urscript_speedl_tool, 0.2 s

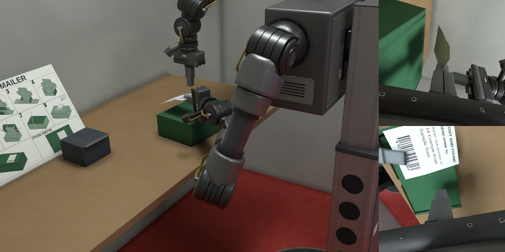R -22 558 1593, 0 100 0, -76 0 65, 0. L -31 581 1497, -49 8 87, -7 -100 6, 0. Base. Camera 730, -2 42 91, 100 5 0

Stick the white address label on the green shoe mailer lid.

speedl(in_tool([0.000, 0.000, 0.000, 0.00, 0.00, 0.00]), a=5) # right
rq_move(255) # right
speedl(in_tool([-0.233, -0.035, 0.013, 0.00, 0.00, 0.00]), a=5) # left
rq_move(255) # left
set_base([0.000, 0.000, 0.00])
